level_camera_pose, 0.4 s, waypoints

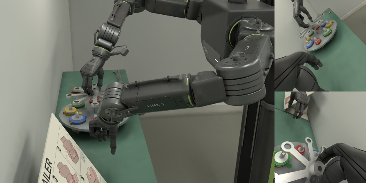R -146 494 1165, 0 100 0, -61 0 -79, 27, tips 13 19 104, 20 58 105, 5 59 105, -8 35 47, -18 35 43. L -81 542 890, 0 100 0, 46 0 -89, 62, tips 13 -2 105, 20 -77 106, 5 -77 105, -9 -34 55, -18 -33 50. Base. Camera 1419, 0 39 92, 100 -1 0
R464624541500600500439500421027t500500500i500500500m500500500r500500500l500500500 L480635473500600500546500411062t500500500i500500500m500500500r500500500l500500500 B500500500

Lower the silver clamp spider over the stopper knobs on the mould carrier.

R463633541500600500439500421012t501514497i499492498m500493498 L480635473500600500546500411063r500500499l500500499
